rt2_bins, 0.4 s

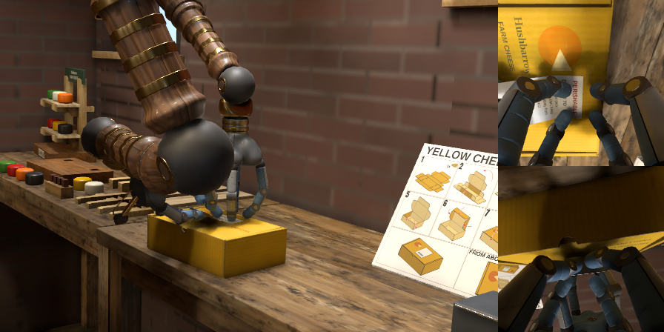R 459 77 112, 79 15 -59, 35 67 65, 23, tips 0 -11 178, 22 -2 176, 0 31 179, -32 0 179. L 556 98 98, 1 0 -100, 51 86 1, 43, tips 0 31 179, 32 0 178, 1 -32 179, -31 -1 179. Base. Camera -165 -1270 452, 48 86 -16, 88 -48 4

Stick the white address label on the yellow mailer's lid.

0 122 126 129 128 128 128 225 128 128 128 128 128 128 128 129 128 128 128 128 128 128 128 128 128 128 195 128 128 128 128 128 128 128 128 128 128 128 128 128 128 128
